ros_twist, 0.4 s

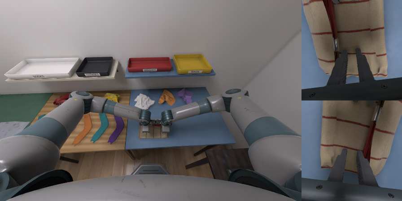R 458 -96 16, 12 3 -99, 99 1 12, 24. L 463 29 16, 13 -3 -99, -99 1 -13, 20. Base. Head 0 52. Camera 131 -1 808, 62 0 -79, 0 -100 0

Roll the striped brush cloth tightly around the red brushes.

right_twist: {linear: {x: 0.012, y: 0.000, z: 0.002}, angular: {x: 0.00, y: 0.06, z: 0.00}}
right_gripper: {position: 0.032}
left_twist: {linear: {x: 0.011, y: 0.001, z: 0.000}, angular: {x: -0.01, y: 0.06, z: 0.00}}
left_gripper: {position: 0.027}
cmd_vel: {linear: {x: 0.000, y: 0.000}, angular: {z: 0.000}}
head: {pan: 0.00, tilt: 0.00}
